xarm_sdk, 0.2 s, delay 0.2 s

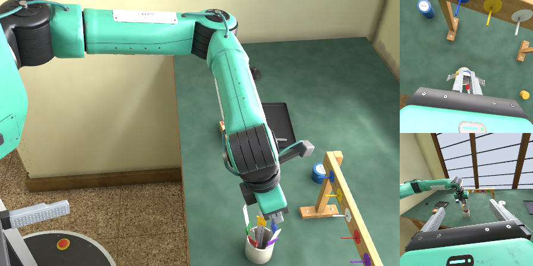R 502 -51 1176, 50 85 -15, 86 -50 1, 110. L 653 297 945, 23 21 -95, 70 -72 1, 15. Camera 797 -194 1645, -40 60 -70, 83 55 0
right.set_servo_cartesian([502.4, -50.6, 1175.7, 177.9, -81.1, 61.9])
right.set_gripper_position(850)
left.set_servo_cartesian([652.6, 297.1, 945.1, 179.4, -18.2, 44.4])
left.set_gripper_position(114)

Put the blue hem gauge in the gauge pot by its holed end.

right.set_servo_cartesian([502.5, -50.9, 1175.7, 177.6, -81.1, 62.2])
left.set_servo_cartesian([653.9, 298.1, 940.3, 179.4, -18.2, 44.4])
left.set_gripper_position(261)
